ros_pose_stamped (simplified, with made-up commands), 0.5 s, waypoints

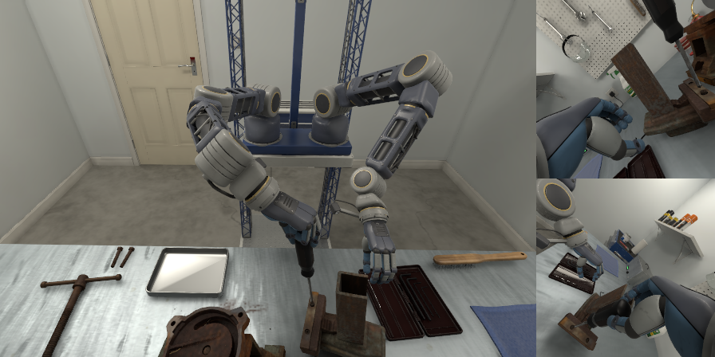R 870 -35 271, 2 20 -98, 35 92 20, 14, tips 13 21 104, 13 58 105, 5 38 53, -9 36 47. L 838 133 131, 42 -7 -90, -90 -9 -42, 30, tips 13 -18 105, 18 -61 105, 3 -60 105, -10 -61 102. Camera 1237 -97 667, -82 -1 -57, -2 100 0
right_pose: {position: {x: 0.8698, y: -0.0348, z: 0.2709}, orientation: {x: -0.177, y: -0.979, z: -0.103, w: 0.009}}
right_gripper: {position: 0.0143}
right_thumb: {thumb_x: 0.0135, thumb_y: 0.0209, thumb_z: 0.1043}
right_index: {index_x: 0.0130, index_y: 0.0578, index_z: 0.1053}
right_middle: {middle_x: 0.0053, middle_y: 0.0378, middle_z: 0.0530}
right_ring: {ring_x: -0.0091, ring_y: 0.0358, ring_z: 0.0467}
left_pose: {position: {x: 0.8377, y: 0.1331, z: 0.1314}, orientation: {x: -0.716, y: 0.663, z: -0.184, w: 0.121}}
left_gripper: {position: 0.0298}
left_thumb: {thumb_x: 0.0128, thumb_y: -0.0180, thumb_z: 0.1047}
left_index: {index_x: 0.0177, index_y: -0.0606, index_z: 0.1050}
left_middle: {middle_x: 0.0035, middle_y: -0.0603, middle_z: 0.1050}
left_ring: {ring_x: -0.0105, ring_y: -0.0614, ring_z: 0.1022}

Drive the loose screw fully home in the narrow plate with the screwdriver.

right_pose: {position: {x: 0.8699, y: -0.0343, z: 0.2696}, orientation: {x: -0.139, y: -0.985, z: -0.102, w: 0.005}}
right_gripper: {position: 0.0000}
right_thumb: {thumb_x: 0.0172, thumb_y: 0.0540, thumb_z: 0.0902}
right_index: {index_x: 0.0184, index_y: 0.0244, index_z: 0.0894}
right_middle: {middle_x: 0.0053, middle_y: 0.0378, middle_z: 0.0529}
right_ring: {ring_x: -0.0091, ring_y: 0.0359, ring_z: 0.0466}
left_pose: {position: {x: 0.8375, y: 0.1330, z: 0.1313}, orientation: {x: -0.716, y: 0.663, z: -0.184, w: 0.121}}
left_gripper: {position: 0.0303}
left_thumb: {thumb_x: 0.0128, thumb_y: -0.0176, thumb_z: 0.1039}
left_index: {index_x: 0.0176, index_y: -0.0614, index_z: 0.1053}
left_middle: {middle_x: 0.0035, middle_y: -0.0605, middle_z: 0.1050}
left_ring: {ring_x: -0.0105, ring_y: -0.0616, ring_z: 0.1022}
